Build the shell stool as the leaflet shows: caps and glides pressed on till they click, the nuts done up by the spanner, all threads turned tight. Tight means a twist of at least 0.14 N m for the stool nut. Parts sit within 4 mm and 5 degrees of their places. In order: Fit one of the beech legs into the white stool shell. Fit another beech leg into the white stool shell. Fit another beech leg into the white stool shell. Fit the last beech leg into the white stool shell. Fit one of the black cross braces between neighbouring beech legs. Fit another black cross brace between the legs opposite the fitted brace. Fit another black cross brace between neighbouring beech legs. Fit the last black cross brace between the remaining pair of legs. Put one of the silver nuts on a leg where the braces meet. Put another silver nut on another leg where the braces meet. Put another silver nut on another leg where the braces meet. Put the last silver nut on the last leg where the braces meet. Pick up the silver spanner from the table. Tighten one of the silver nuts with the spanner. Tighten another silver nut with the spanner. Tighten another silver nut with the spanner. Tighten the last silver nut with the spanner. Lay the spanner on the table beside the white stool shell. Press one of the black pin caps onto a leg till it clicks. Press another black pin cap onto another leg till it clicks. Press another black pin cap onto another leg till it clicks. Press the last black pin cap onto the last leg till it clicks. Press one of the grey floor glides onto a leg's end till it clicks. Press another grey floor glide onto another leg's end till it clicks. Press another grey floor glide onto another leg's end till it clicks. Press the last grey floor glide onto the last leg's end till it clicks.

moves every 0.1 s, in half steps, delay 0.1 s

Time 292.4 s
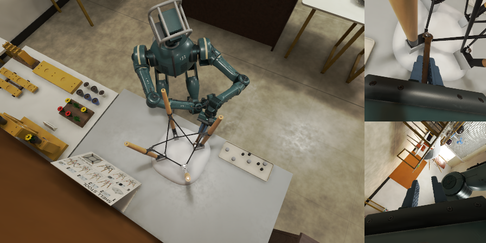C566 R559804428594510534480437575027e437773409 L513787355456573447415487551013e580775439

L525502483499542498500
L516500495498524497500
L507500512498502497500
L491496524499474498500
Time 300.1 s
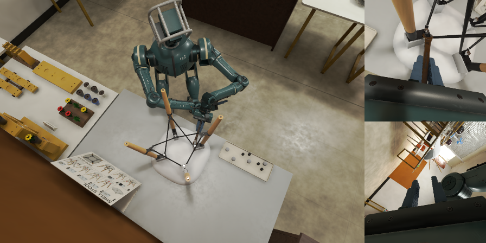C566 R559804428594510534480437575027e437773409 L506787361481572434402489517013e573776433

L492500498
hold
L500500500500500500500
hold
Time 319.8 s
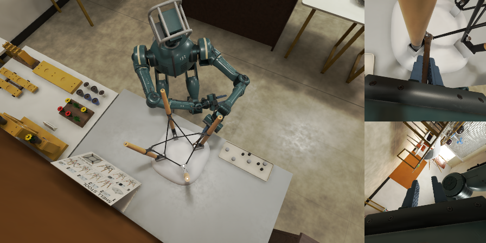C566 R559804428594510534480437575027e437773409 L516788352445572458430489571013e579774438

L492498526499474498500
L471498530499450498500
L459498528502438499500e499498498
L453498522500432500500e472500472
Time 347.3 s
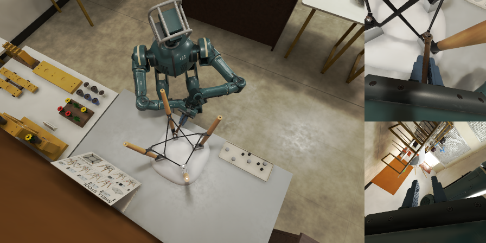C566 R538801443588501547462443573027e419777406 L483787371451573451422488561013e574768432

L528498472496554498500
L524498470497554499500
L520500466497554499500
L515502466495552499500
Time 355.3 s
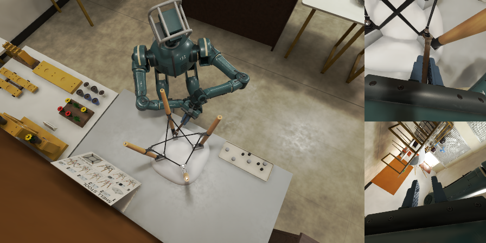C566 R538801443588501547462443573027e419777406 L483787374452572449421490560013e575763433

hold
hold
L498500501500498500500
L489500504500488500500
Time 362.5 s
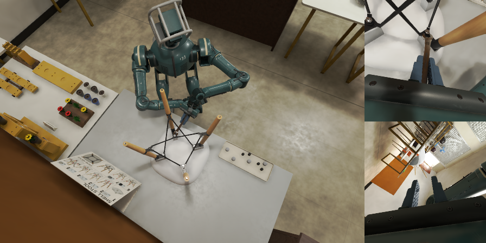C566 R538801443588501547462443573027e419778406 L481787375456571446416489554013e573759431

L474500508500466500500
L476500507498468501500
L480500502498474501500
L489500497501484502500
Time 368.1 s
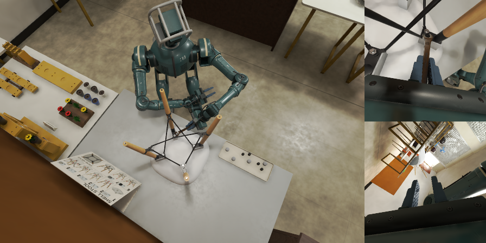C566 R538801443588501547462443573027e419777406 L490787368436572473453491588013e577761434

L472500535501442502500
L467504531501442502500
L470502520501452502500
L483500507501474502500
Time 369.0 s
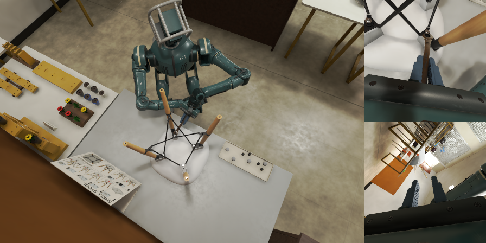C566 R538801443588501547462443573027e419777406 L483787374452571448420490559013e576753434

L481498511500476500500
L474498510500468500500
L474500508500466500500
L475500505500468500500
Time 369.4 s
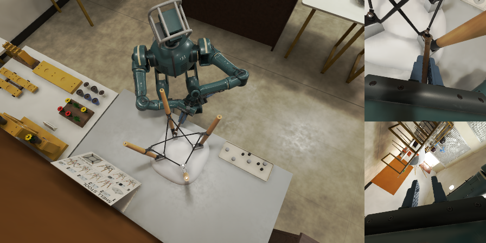C566 R538801443588501547462443573027e419777406 L479787376463571440410489543013e569751429

L480500502501474502500
L489500497501484502500
L497500495
L507498492500508500500
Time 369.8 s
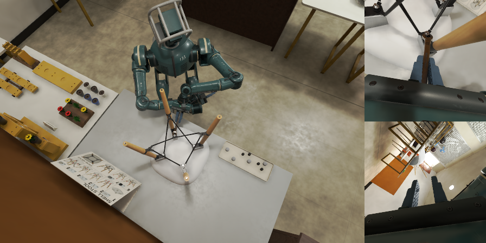C566 R538801443588501547462443573027e419777406 L475787376473571435404489527013e563750425

L516498491500520500500
L525500488500534500500
L530500485500544500500e553508536
L533498481499550498500
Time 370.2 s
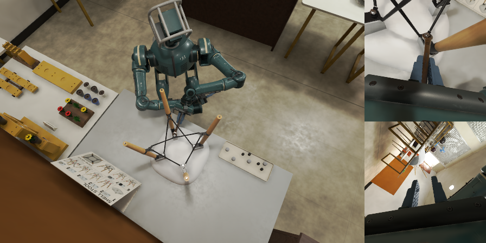C566 R538801444588501547462443573027e419777406 L479787374460572443412488546013e573752431

L531496478498552497500
L529498474496552498500
L527500471497554499500
L524502470497554499500
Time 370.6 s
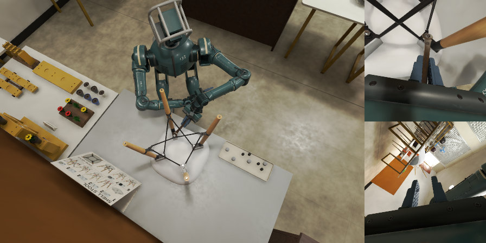C566 R538801443588501547462443573027e419777406 L486787368440572464438488578013e577757434

L519500468496552498500
L515500466496550498500
L513500470496546498500
L513500486497526499500
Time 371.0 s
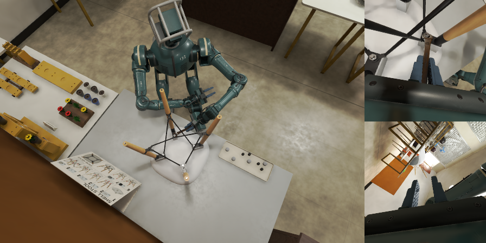C566 R538801443588501547462443573027e419777406 L490787361431572490474489596013e567762427

L512500505497502499500
L506500527497474499500
L493498541499452498500
L483496542500444500500e550460543
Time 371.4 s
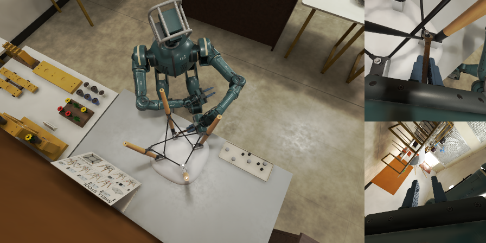C566 R538801443588501547462443573027e419777406 L492787364433572484468491594013e575760432

L476500539501442502500e531454530
L472502535501442502500
L469502530501444502500
L471504521501452502500
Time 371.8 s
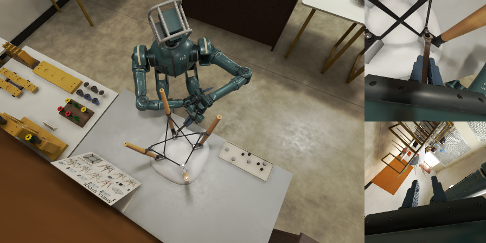C566 R538801443588501547462443573027e419777406 L486787372445572457431490572013e578751436

L484500509501472502500
L496500500
hold
hold
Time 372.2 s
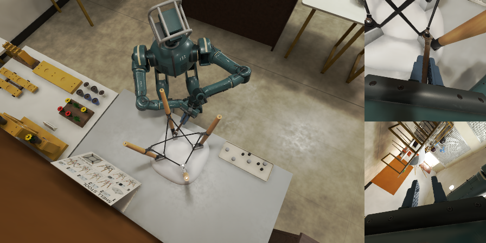C566 R538801443588501547462443573027e419777406 L483787374452571449420489559013e576749435

L490498506500488500500
L478498510500474500500
L472500511499466498500
L474500508500466500500
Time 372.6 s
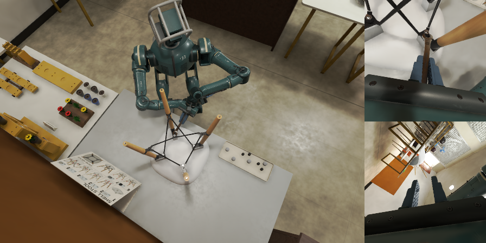C566 R538801444588501547462443573027e419777406 L480787376459571443413489548013e571747431

L477498504501470502500
L480500502499474503500
L487502498498484501500
L497502495500494500500
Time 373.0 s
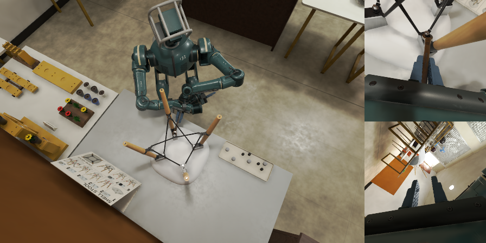C566 R538801443588501547462443573027e419777406 L475787377473571435404489527013e563746426

L507500492501508502500
L516498491501520502500
L525496488502534499500e547502530
L532496484501546497500
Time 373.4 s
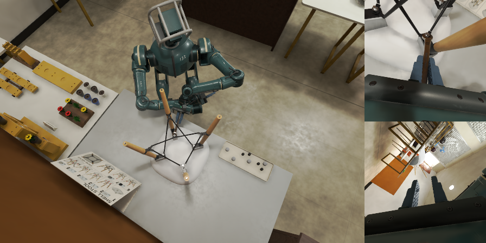C566 R538801443588501547462443573027e419777406 L477787375466572439408488537013e569747429

L533498481499550498500
L533498477497552499500
L528498477496552498500
L526498473496552498500
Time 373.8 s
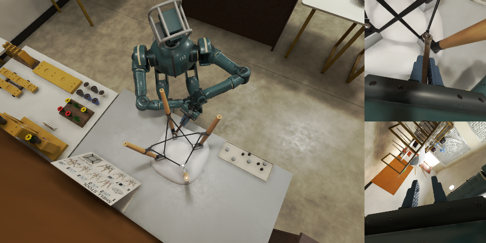C566 R538801443588501547462443573027e419777406 L484787370445572458430488571013e577752435

L523498468496554498500
L520500466496554500500
L515502466496552500500
L511500471496546498500
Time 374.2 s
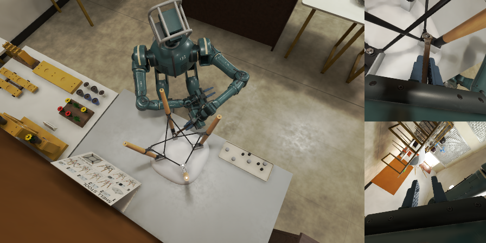C566 R538801443588501547462443573027e419777406 L489787363432572483465489593013e571759429

L513500486497526499500
L512500505497502499500
L506500527497474499500
L492496539499452498500
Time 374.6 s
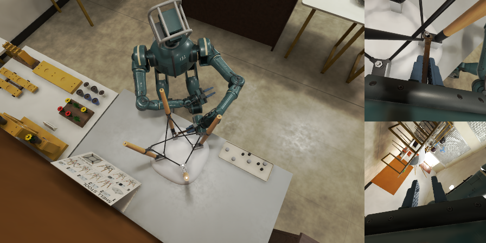C566 R538801443588501547462443573027e419777406 L491787362431572491477490597013e572759430

L484498544500444500500e547456542
L476500539500444500500
L475502533501446502500
L470504529501446502500
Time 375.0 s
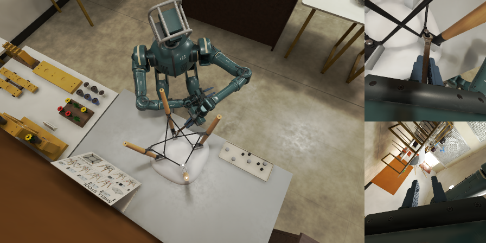C566 R538801443588501547462443573027e419777406 L487787371441572463440491579013e579750437

L471504521501450502500
L481500511501468502500
hold
hold
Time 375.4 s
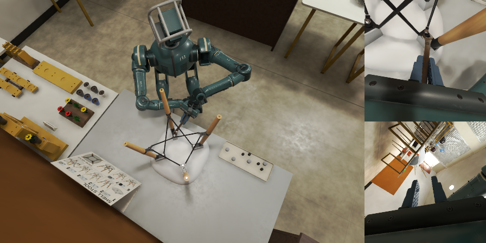C566 R538801443588501547462443573027e419777406 L482787375453571448420489559013e576745435

hold
L489498504500488500500
L478498510500474500500
L474500510500466500500
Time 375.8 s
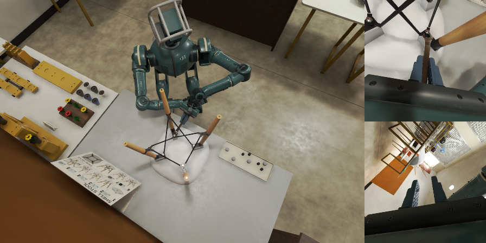C566 R538801443588501547462443573027e419777406 L481787375456571446416489554013e573743433

L473500509500464500500
L477500504498468501500
L480500502498474501500e460486479
L489500497501484502500
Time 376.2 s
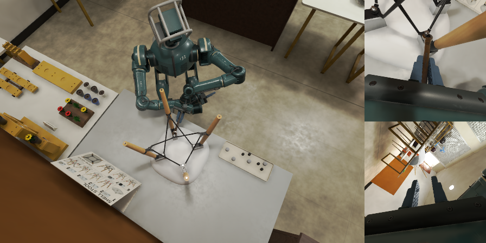C566 R538801443588501547462443573027e419777406 L476787377471571436406489531013e563741427

L496500493
L505500493500506500500
L516498491500520500500
L528500489500536500500
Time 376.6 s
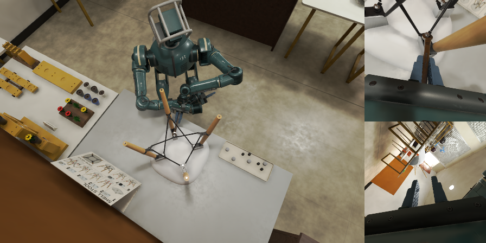C566 R538801443588501547462443573027e419777406 L475787375471571436405489530013e565741428

L533498486500546500500
L532498484499548498500
L531498478499550498500
L527496475498550497500
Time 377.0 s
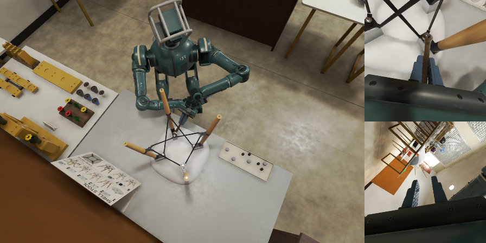C566 R538801443588501547462443573027e419777406 L482787372450572451422488562013e576747435

L525498472496552498500
L523498471496552498500
L521502467497552499500
L515500466496552498500
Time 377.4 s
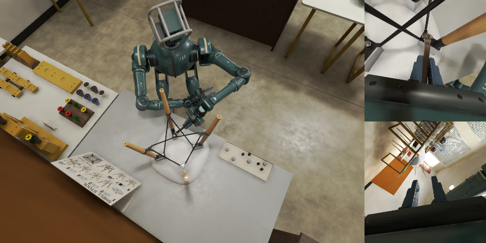C566 R538801443588501547462443573027e419777406 L488787366435572475453488588013e574755432

L513500467496550498500
L512502481496532500500
L513502502496508500500
L508498523499480498500
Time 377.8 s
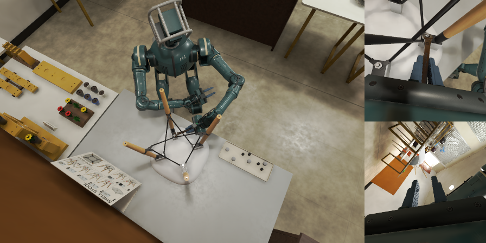C566 R538801443588501547462443573027e419777406 L491787361430571494481490598013e568758428

L496494537501456497500e555472544
L487498542500446500500e553454548
L479498540500444500500
L476500535501446502500
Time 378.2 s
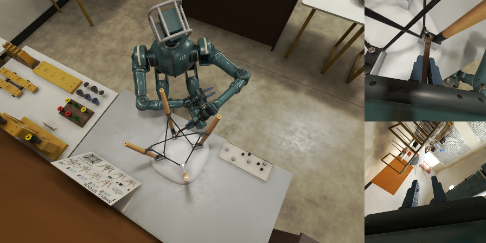C566 R538801443588501547462443573027e419777406 L489787368436572472451491587013e578750436

L472502528501448502500
L469506522501448502500
L476502514500462500500e479478487
L489498504500482500500
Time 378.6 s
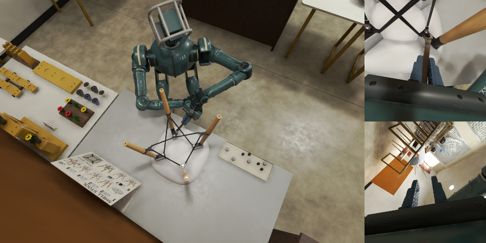C566 R538801443588501547462443573027e419777406 L483787374450571450423490563013e575741436

hold
L502500499
hold
L495500503501492502500
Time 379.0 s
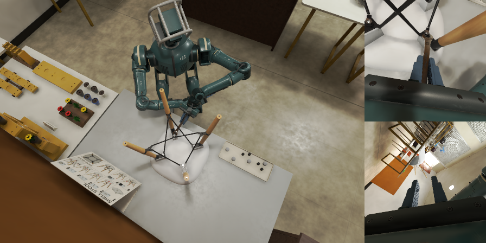C566 R538801444588501547462443573027e419777406 L482787375453571448420490559013e575741435

L483500507501480502500
L476500511500472500500
L475500509500466500500
L476500507498468501500
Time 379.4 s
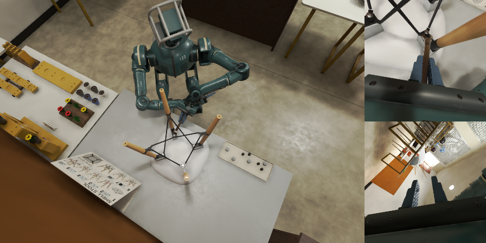C566 R538801443588501547462443573027e419777406 L479787376461571442411489545013e569739431

L479500503498472501500
L486498499501480502500
L493500495501488502500
L502500492500502500500e504496502
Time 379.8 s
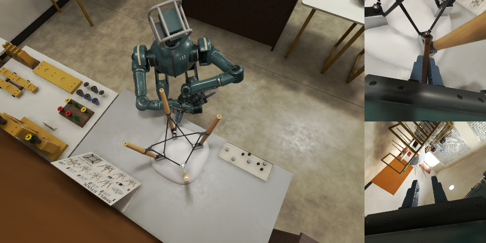C566 R538801443588501547462443573027e419777406 L475787377473571435404488527013e562738427

L511500491500514500500e521500513
L522498490500528500500e544508525
L531500487500542500500e557514534
L534498483500548500500e551518533
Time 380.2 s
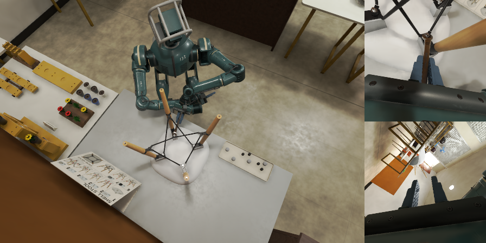C566 R538801443588501547462443573027e419777406 L478787374462571441410488542013e570739432

L530498480499548498500
L528498477496548498500
L526498473496550498500
L524498473496550498500
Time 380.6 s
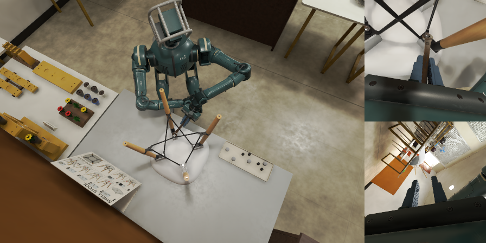C566 R538801443588501547462443573027e419777406 L484787370443571460433487573013e577747435

L520500470495550499500
L518500467495552499500
L514500464497552499500
L512500472497542499500
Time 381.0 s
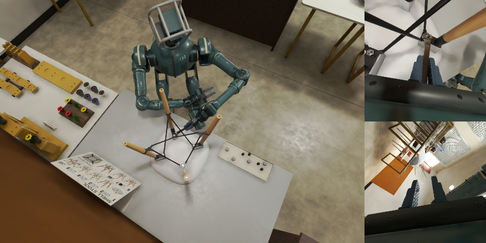C566 R538801443588501547462443573027e419777406 L489787363432572485468489594013e570756429

L511500491496520500500
L511500512497494499500
L502498531499466498500
L490498543499448498500e555462547
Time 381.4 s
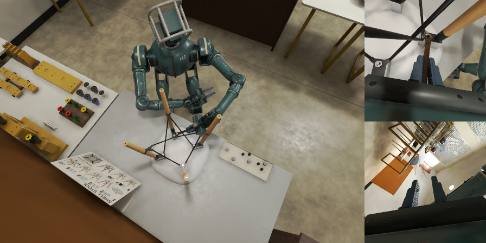C566 R538801443588501547462443573027e419777406 L491787362431572489475490596013e573755431

L483496542500446500500e541446543
L477498536501446502500
L474502531501446502500
L473504525501450502500
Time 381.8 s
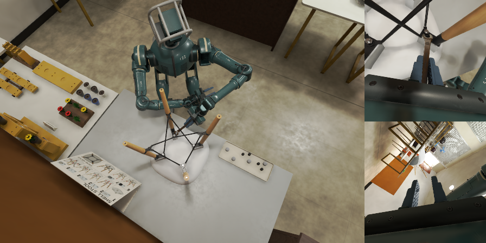C566 R538801443588501547462443573027e419777406 L487787371441571462438490578013e578743438

L473502518503454501500e472462488
L483502507501472502500e482486489
L494500501498490501500e495498496
L500500500500498500500
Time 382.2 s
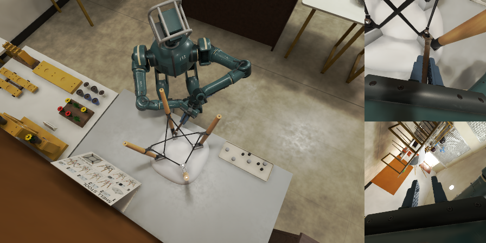C566 R538801443588501547462443573027e419777406 L482787375452571448420489560013e575738436

hold
L498500501500498500500
L490500506500488500500
L481498511500478500500
